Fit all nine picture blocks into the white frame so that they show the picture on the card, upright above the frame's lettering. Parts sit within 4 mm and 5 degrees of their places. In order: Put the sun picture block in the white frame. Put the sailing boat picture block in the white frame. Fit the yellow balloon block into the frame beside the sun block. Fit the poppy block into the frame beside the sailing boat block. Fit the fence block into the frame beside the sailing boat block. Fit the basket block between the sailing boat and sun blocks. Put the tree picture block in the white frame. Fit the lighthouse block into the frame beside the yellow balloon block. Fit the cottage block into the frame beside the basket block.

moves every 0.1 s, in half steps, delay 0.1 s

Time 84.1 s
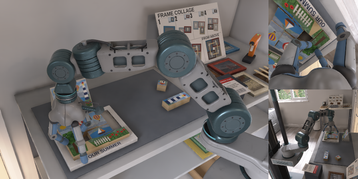C535 R458648390500600498417499445020t500481657i598500656m500520657r402500656e529571395

R500492500t500484501i519500488m500516501r480500487
R504492502500502500500i515500489r483500488
R507492505500504500500i512500490r488500490
R524488517500512498500r493500494
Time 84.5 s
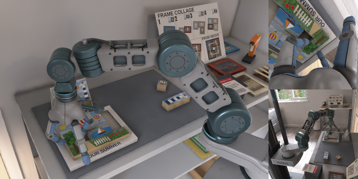C535 R458647390500600498417499445047t500466658i617500644m500533657r383500644e530571395

R543482529500520498500
R567482548500532500500
R585484560500540500500
R600488570500546498500
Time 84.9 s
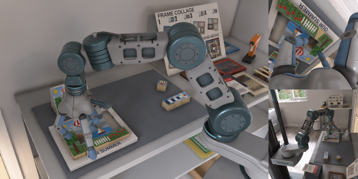C535 R466644396500600498410499457052t500465658i624500638m500536657r376500638e537565398

R606492573500550498500
R608496573500552498500
R608498575500552498500
R606500573500550498500
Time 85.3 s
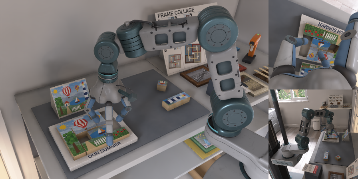C535 R488642411499600499400499492052t500465658i624500638m500536657r376500638e557557406

R606500573500550498500
R608500575500550496500
R608500575500552498500
R606502575500552498500e581496514
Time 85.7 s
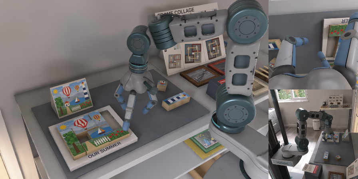C535 R511642427499600499404500528052t500465658i624500638m500536657r376500638e577553410

R606504573500550498500
R606508573500550498500
R604510571500550498500
R591508563502544498500
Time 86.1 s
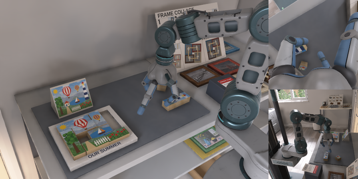C535 R533643442499600499421500562052t500465658i624500638m500536657r376500638e593552412

R576508553502536498500
R552506536500524498500
R531504524500514498500
R515502512500506498500
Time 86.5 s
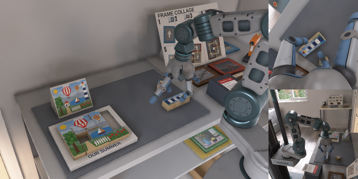C535 R550645454500600499441500581052t500465658i624500638m500536657r376500638e601552411

hold
hold
hold
hold
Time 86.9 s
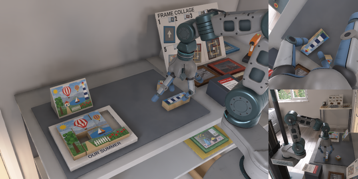C535 R551645455500600500443501582052t500465658i624500638m500536657r376500638e601552411

hold
R498510498t500512500m500488500
R498520498
R498522500t500513500m500488500
R500518500t500506500m500491500
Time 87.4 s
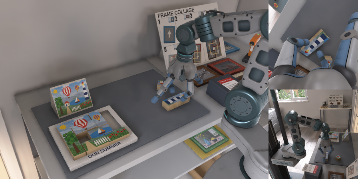C535 R551647455500600500443500582036t500473658i624500638m500528658r376500638e600552412

R500512500t500504498i499500501m500494498r502500502
R500506500t500505500i500500499m500496500r500500501
Rt500502499i500500499m500497499
Rt500506498i498500502m500490496r503500503
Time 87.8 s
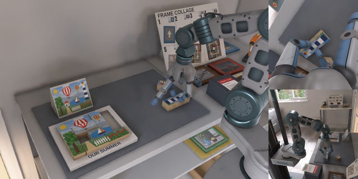C535 R551649455500600500443500582024t500479657i623500639m500522657r376500638e599552413

Rt500511495i495500504m500482492r506500505
Rt500511495i493500505m500482491r507500506
R500502500i493500505r507500506
R500498500i493500505r507500505
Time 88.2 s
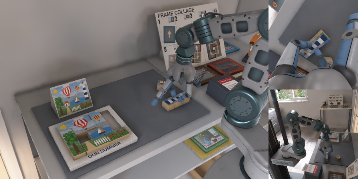C535 R551649455500600500443500582020t500481657i619500642m500520657r381500642e599552413

R498486498500498500500i494500504r507500505
R493470495500494502500i494500504r507500505
R473454487500482502500i494500504r507500505
R452446476500468500500r507500505
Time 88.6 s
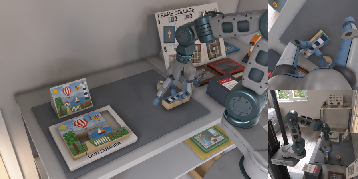C535 R550646454500600500441500581020t500481657i612500647m500520657r389500648e601552412

R426456461500450500500i496500503r504500503
R407472451500436500500i495500503r501500500
R392488445500426500500i495500503r497500498
R384496440500422500500i495500503
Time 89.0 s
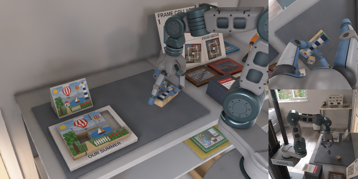C535 R536637447500600500418500557020t500481657i607500650m500520657r394500652e596552412

R382500440500422500500
R384502440500422500500i496500503
R386504440500420502500i495500503
R388504440500422502500
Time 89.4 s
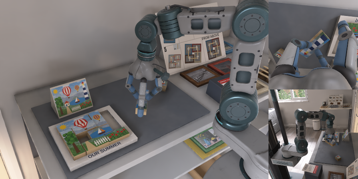C535 R509637433501600500400501496020t500481657i602500654m500520657r392500651e573554413

R399506448500432502500
R417508456500444502500
R443508471500460502500
R466504482500476502500
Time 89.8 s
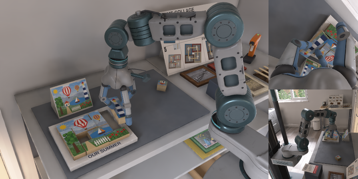C535 R489639423501600500413501451020t500481657i598500655m500520657r392500651e557558411

R485502492500488502500
hold
R500498500
hold
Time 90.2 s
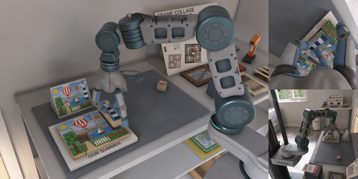C535 R486639421500600500417500444020t500481657i598500655m500520657r392500651e556559410

hold
R500502502t500510496i499500500m500485493
R500506502t500509496m500486493
R500512500t500508496m500487494
R502518498t500507497m500488495
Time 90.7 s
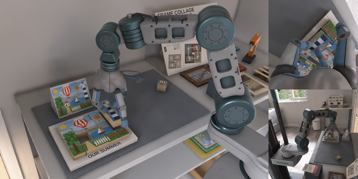C535 R486640421500600500417500444020t500481657i597500656m500520657r392500651e556559411

R500520496
R498520496t500506497m500489495
R498518496
R500516498
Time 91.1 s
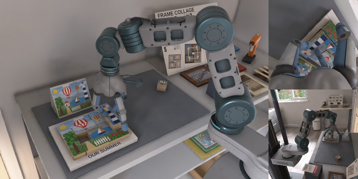C535 R486644420500600500417500444020t500481657i597500656m500520657r392500651e555559411

R500512502502500502500
R502510504
R500506502m500490495
R500504500
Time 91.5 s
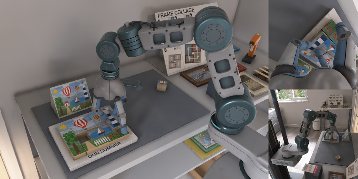C535 R486647420499600500417500444020t500481657i597500656m500520657r392500651e554560411

hold
hold
Rt500504498i503500499m500492496r498500498
Rt500496500i513500493m500501499r494500496
R500496502t500486501i517500491m500512500r491500493
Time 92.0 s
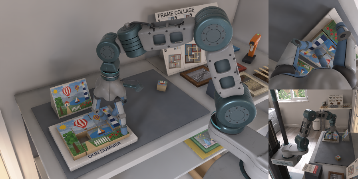C535 R486647420499600500417500444020t500481657i599500655m500520657r391500650e554560411

R502492502t500484501i520500487m500516501
R502490502t500487501i516500488r494500495
R505490505500498500500i509500492r494500495
R516486518500494500500i506500494r495500495
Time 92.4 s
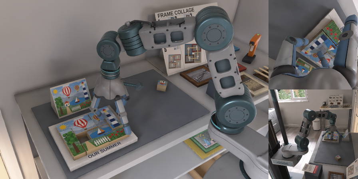C535 R486645421499600500417500444051t500465658i621500641m500535658r381500643e555559411

R530482536500488500500i503500497r495500495
R550482556500480498500
R564486572500474498500r497500498
R573492585500470500500
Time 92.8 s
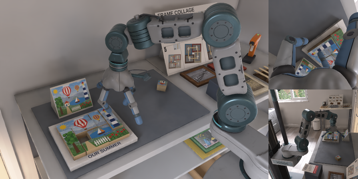C535 R494642430500600500424500435052t500464658i624500638m500536658r377500639e560558413

R580498592500468500500
R581500594500468500500
R581500594500468498500
R581500594500468498500
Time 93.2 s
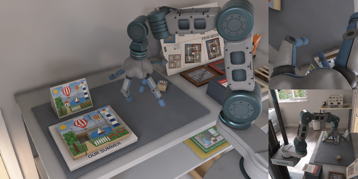C535 R510642449499600500441500420052t500464658i624500638m500536658r376500638e573556420

R581502594500468498500
R582504592500468500500
R578508590500468500500
R569510579500472500500
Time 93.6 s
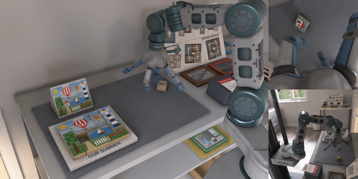C535 R527642468500600499461499408052t500464658i624500638m500536658r376500638e582556427

R555512565502478500500
R539510545502486500500
R523506527502492498500
R511502511500496498500
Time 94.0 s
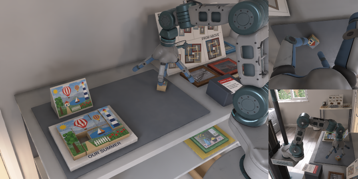C535 R538645481500600500475499403052t500464658i624500638m500536658r376500638e587557433

R504500502500498500500
hold
R498500500
R498500500
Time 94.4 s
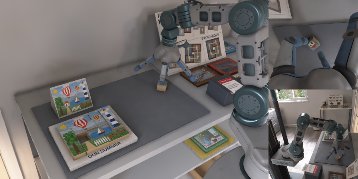C535 R539645481500600500476500403052t500464658i624500638m500536658r376500638e588557434

R498506500t500513500m500487500
R498516500
R498522500t500513500m500487500
R498520500t500502499m500496499
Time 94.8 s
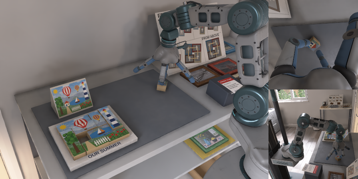C535 R538647481500600500476500403032t500475658i624500638m500526658r376500638e587558434

R500514500t500505498i498500502m500493497r501500501
R500508500t500505500i501500500m500495500r501500500
R500506500t500504499i499500501m500495498
Rt500507497i495500504m500489495r504500503
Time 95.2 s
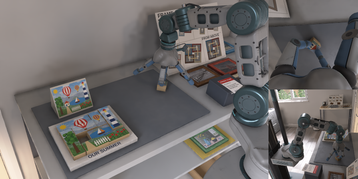C535 R538649482500600500476500403022t500480657i624500638m500520657r377500639e587558435

Rt500511494i493500506m500482491r506500505
Ri493500506r506500505
R500504500i493500505r507500505
R500502500i493500505r507500505
